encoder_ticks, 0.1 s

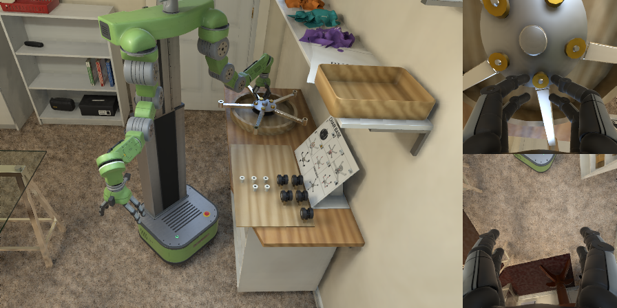R joints 52 -22 80 52 123 144 40, 325 -511 975, 0 0 -100, 86 52 0, 126, tips 18 -74 147, 18 74 147, -18 74 147, -18 -74 147. L joints 95 26 10 66 135 127 93, 40 702 873, 0 0 -100, -61 -80 0, 33, tips 19 25 146, 18 -24 146, -18 -24 146, -18 24 146. Torso joints 781. Base. Camera 1109 -855 1978, -48 59 -65, 73 68 7
2640,1801,2958,2644,3451,3681,2505,126,18,-74,147,18,74,147,-18,74,147,-18,-74,147,3125,2338,2165,2795,3586,3491,3107,33,19,25,146,18,-24,146,-18,-24,146,-18,24,146,781,0,0,2048

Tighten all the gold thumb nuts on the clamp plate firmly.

2640,1800,2959,2644,3451,3682,2505,126,18,-74,147,18,74,147,-18,74,147,-18,-74,147,3128,2336,2161,2803,3584,3495,3182,34,18,25,146,18,-25,147,-18,-24,146,-18,24,146,781,0,0,2048
